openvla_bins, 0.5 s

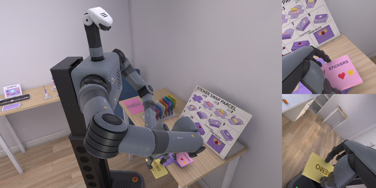R 64 300 742, -6 76 65, -96 13 -23, 24, tips 16 18 124, 26 71 124, 6 44 66, -13 42 58. L 229 343 974, 15 93 34, -87 28 -40, 50, tips 17 -1 124, 27 -90 125, 6 -45 63, -14 -43 57. Base. Camera 852, -5 -86 -50

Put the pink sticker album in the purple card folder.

129 128 128 128 128 128 23 128 128 128 128 128 128 128 128 128 128 128 128 128 128 129 128 128 128 92 128 128 128 128 128 128 128 128 128 128 128 128 94 126 148
